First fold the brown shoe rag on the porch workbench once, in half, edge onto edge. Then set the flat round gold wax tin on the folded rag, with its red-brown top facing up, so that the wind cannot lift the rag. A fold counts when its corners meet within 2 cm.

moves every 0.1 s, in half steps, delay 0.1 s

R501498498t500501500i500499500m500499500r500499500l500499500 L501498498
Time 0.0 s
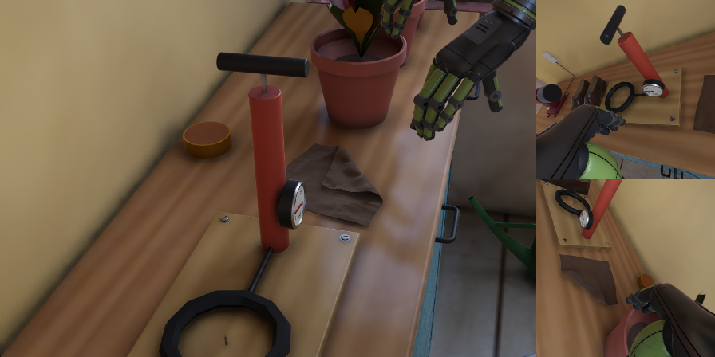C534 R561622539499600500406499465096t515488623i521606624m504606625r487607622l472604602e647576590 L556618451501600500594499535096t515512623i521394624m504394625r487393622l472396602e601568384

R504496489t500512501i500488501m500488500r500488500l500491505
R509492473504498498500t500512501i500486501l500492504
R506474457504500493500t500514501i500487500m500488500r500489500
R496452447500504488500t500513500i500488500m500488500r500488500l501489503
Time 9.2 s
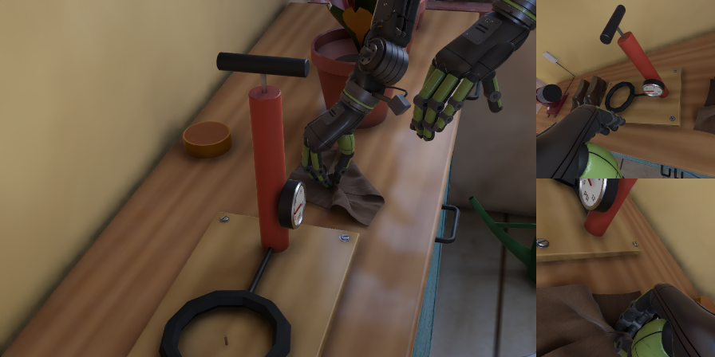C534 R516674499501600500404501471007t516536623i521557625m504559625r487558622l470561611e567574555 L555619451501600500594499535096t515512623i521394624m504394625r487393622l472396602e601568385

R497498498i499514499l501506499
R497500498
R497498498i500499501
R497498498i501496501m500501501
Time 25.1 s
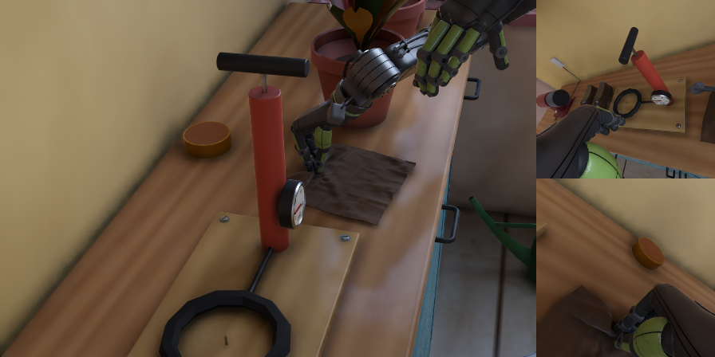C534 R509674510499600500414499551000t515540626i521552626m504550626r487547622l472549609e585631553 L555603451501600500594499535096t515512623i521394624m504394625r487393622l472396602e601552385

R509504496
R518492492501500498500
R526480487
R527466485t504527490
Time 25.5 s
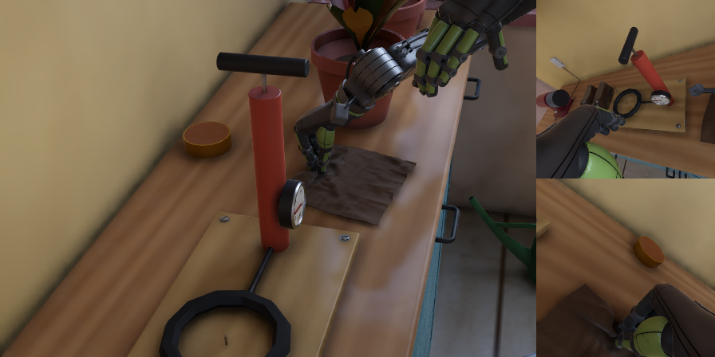C534 R512672509500600500414500551000t514541626i519552626m504550627r487547622l472549609e586631553 L555603451501600500594499535096t515512623i521394624m504394625r487393622l472396602e601552385

R530460485500500500500
R530460483
R531460481499500497500
R534458480
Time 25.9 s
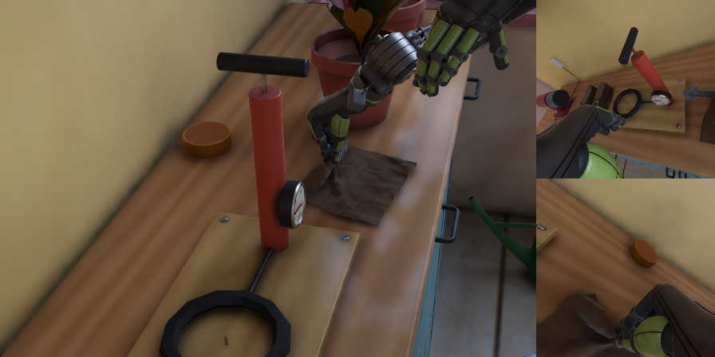C534 R518665506500600500414500551000t514541626i519553626m504550627r487547622l472549609e586631553 L555603451501600500594499535096t515512623i521394624m504394625r487393622l472396602e601552385

R538458478
R542462475
R544474475
R547496474
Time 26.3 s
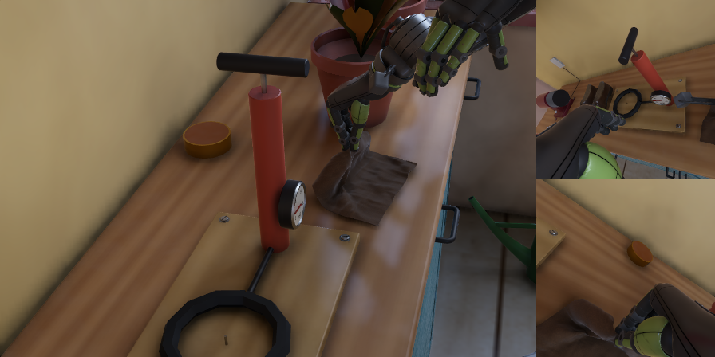C534 R527657500501600500414501551000t514541626i519553626m504550627r487547622l472549609e585631551 L555603451501600500594499535096t515512623i521394624m504394625r487393622l472396602e601552385

R544518475
R534532480e514514496
R521538487e513510501
R513540494
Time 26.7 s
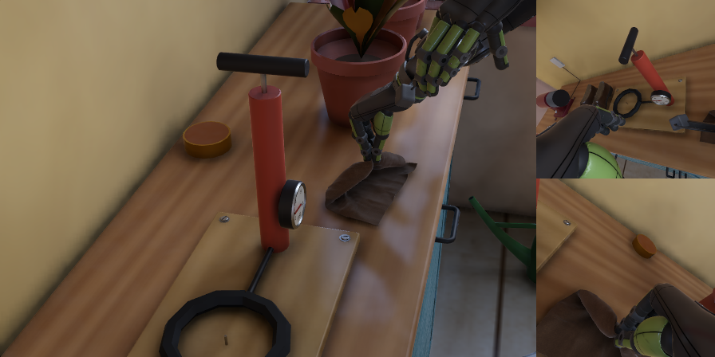C534 R534662496501600500414501551000t514541626i519553626m504550627r487547622l472549609e587634550 L555603451501600500594499535096t515512623i521394624m504394625r487393622l472396602e601552385

R509540496
R506534497
R506524497
hold
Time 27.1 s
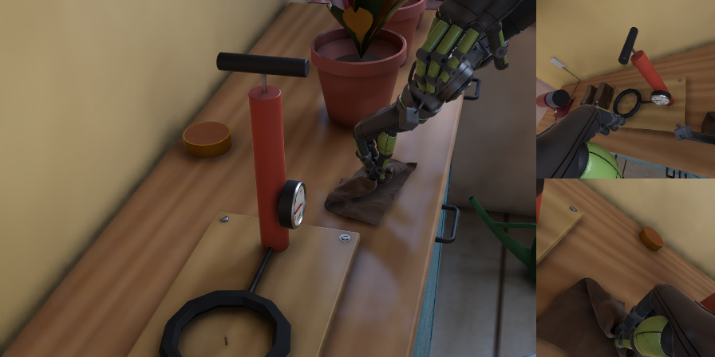C534 R535671495501600500414501551000t514541626i519553626m504550627r487547622l472549609e590636550 L555603451501600500594499535096t515512623i521394624m504394625r487393622l472396602e601552385

R504500498
hold
hold
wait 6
R499492502502494501500
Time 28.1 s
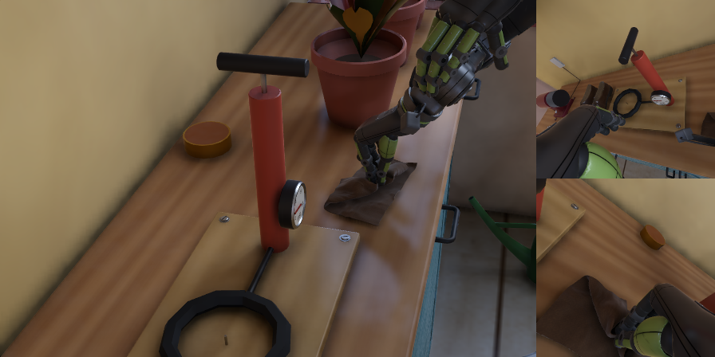C534 R535671495501600500414501551000t514541626i519553626m504550627r487547622l472549609e591637550 L555603451501600500594499535096t515512623i521394624m504394625r487393622l472396602e601552385

R493486505501486503500
R489486507499482502500
R489488507499480502500
R489494507499480502500
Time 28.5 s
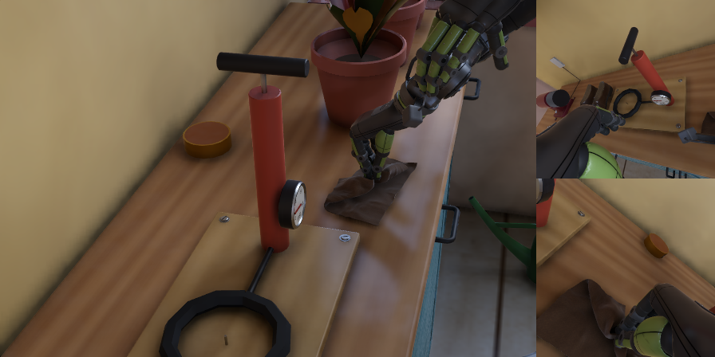C534 R533669496500600500409500541000t514541626i519552626m504550627r487547622l472549609e590635553 L555603451501600500594499535096t515512623i521394624m504394625r487393622l472396602e601552385

R489500507500482500500
R494508503500490500500
R500510500
R504506498
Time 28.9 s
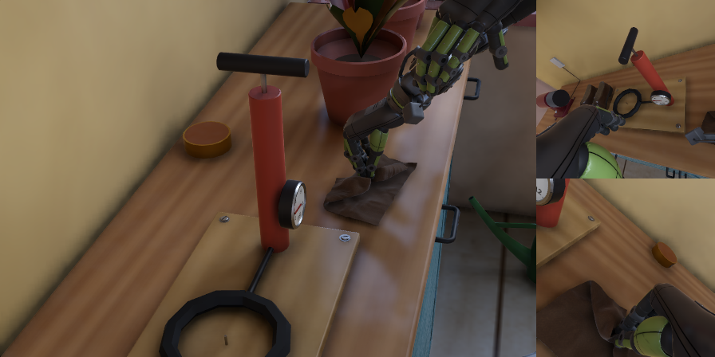C534 R531671498500600500405500532000t514541626i519552626m504550627r487547622l472549609e591632557 L555603451501600500594499535096t515512623i521394624m504394625r487393622l472396602e601552385

hold
R503498499
hold
R500498500
R490496506
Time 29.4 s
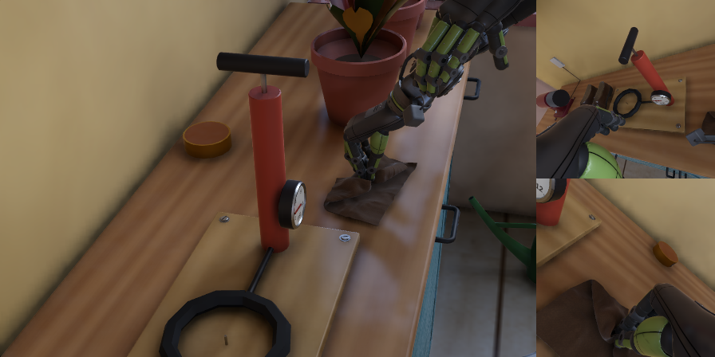C534 R531671498500600500405500532000t514541626i519552626m504550627r487547622l472549609e591632557 L555603451501600500594499535096t515512623i521394624m504394625r487393622l472396602e601552385

R479492513502502501500
R474490517502504501500
R472492516500504500500
R470496520500504500500
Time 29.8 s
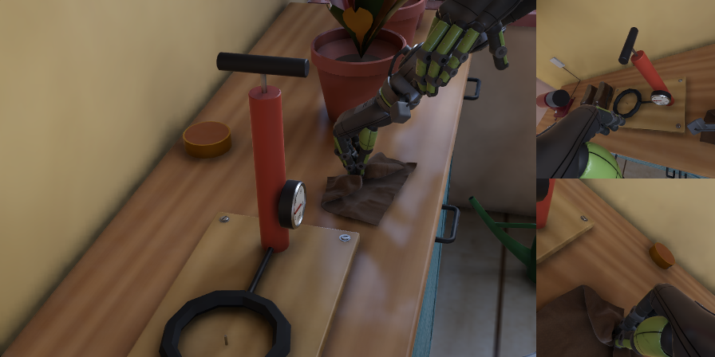C534 R525670501500600500406500534000t514541626i519552626m504550627r487547622l472549609e590631558 L555603451501600500594499535096t515512623i521394624m504394625r487393622l472396602e601552385

R469498522500506500500e488488505
R468498521499506502500
R469498519499504502500
R471500518500504500500
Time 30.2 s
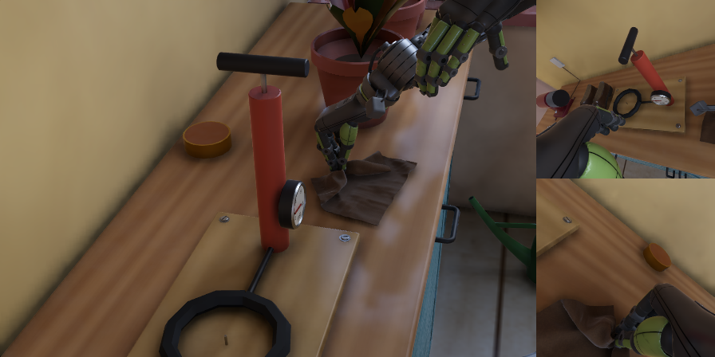C534 R519670506500600500407500537000t514541626i519552626m504550627r487547622l472549609e588629558 L555603451501600500594499535096t515512623i521394624m504394625r487393622l472396602e601552385

R474502517502504501500
R478506515502504501500
R481506512
R490502506500502500500
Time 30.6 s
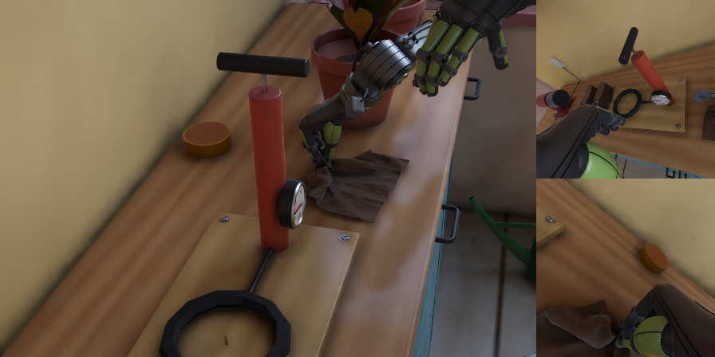C534 R512672510500600501408500540000t514541626i519552626m504550627r487547622l472549609e587628557 L555603451501600500594499535096t515512623i521394624m504394625r487393622l472396602e601552385

hold
R503498499
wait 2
R503500499
R503504499
